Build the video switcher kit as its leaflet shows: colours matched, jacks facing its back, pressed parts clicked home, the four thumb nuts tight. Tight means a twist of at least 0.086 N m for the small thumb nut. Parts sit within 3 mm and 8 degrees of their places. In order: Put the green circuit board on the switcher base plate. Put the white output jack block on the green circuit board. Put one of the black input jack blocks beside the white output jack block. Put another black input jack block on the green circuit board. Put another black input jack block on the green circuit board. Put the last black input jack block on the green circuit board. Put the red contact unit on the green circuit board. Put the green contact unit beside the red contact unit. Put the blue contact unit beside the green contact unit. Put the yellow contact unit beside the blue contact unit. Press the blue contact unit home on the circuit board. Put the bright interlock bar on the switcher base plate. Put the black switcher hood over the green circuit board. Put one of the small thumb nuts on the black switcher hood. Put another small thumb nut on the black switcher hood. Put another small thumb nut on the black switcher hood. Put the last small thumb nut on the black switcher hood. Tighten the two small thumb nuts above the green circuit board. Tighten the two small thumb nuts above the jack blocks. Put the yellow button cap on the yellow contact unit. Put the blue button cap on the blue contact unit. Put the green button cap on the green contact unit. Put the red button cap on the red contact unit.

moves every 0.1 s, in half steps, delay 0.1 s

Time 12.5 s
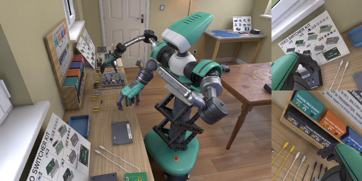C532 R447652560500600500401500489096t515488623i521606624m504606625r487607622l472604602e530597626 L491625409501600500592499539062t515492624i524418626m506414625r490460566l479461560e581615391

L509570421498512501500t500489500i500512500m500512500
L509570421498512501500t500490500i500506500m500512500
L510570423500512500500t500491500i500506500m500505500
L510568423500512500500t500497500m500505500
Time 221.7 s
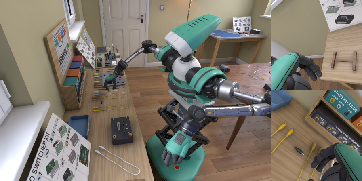C532 R450678543501600500401501484022t515528625i524565625m506565625r490541566l479539559e531613610 L534652358500600500572500569025t515473624i524433625m506433625r490460566l478461559e637598379

R497500612
R500500612e562476516
R501500611e557482512
R501498611
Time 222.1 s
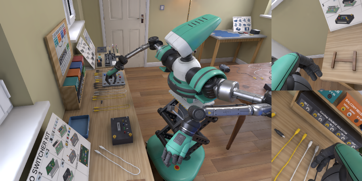C532 R450678564501600500401501484022t515528625i524565625m506565625r490541566l479539559e541608613 L534652358500600500572500569025t515473624i524433625m506433625r490460566l478461559e637598379

R504500611
R507502612
R507500612
R506500610e528500502
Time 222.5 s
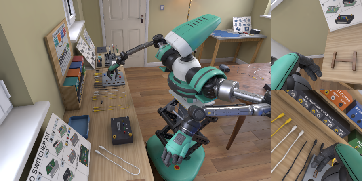C532 R451678590501600499401501484022t515528625i524565625m506565625r490541566l479539559e553603614 L534652358500600500572500569025t515473624i524433625m506433625r490460566l478461559e637598379

R506500610e521510502
R506502610e514512503
R505508606e504516502
R504528580503500501500
